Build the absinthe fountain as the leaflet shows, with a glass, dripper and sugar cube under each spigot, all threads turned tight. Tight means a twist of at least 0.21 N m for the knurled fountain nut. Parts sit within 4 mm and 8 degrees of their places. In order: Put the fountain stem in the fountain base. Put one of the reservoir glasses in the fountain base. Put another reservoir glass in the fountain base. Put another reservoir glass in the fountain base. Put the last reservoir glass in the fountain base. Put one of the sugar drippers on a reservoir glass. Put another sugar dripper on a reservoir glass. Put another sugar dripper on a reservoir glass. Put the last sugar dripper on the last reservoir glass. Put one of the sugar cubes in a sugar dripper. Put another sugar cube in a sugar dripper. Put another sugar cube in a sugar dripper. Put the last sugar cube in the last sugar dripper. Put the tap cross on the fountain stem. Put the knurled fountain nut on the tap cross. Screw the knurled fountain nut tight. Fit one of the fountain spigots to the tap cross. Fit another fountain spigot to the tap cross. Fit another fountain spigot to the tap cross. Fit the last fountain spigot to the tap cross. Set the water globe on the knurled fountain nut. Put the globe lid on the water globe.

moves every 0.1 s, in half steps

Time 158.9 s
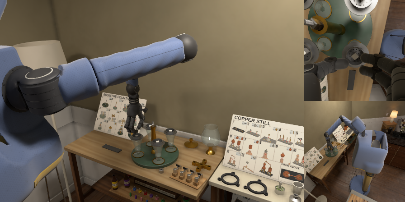C520 R468672596500600500447500415023t500476659i515522660m485522660e530541519

R499468496500494500500t500496500i500504500m500504500
R508440489500488500500t500487502i500512500m500512500
R534424472500482500500t500485506i500516508m500516508e522456448
R559426454500476500500t500485510
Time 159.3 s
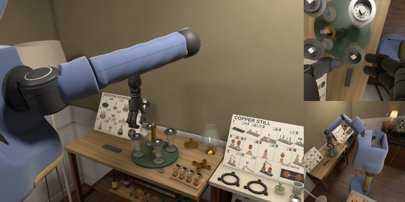C520 R474660592500600500456500410048t500464663i515534664m485534664e533535513

R583444440500474500500i500507507m500507507
R598468429498474500500i500506505m500505505
R604492430498476500500t500497503e541502392
R605506434498478500500t500499501
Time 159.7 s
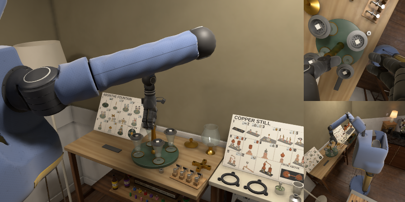C520 R495655578499600501474500404062t500457671i515542671m485541671e542532490

R606518442500480498500t500498501m500501501
R607530448500480498500t500502498e526528413
R606540456500480498500t500501499e519526430
R608548464500480498500t500500499e514528447
